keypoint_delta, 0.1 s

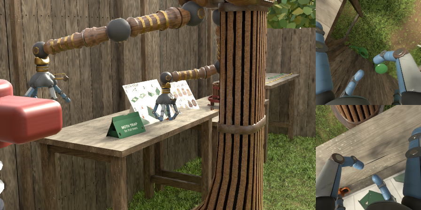R 42 588 2742, -3 99 -13, -98 0 21, 41, tips 0 -30 163, 144 0 160, 0 30 163, -147 0 156. L -560 366 2030, 0 100 0, 78 0 -63, 46, tips 0 33 163, 147 0 157, 0 -33 163, -146 0 157. Base. Camera 615, 0 17 98, 100 1 0

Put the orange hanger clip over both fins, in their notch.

R510500494495501500504501498i503500497m500499500r502500501 L500500500503500497496500503t500500500i501500499m500500500r500500500 B500500500
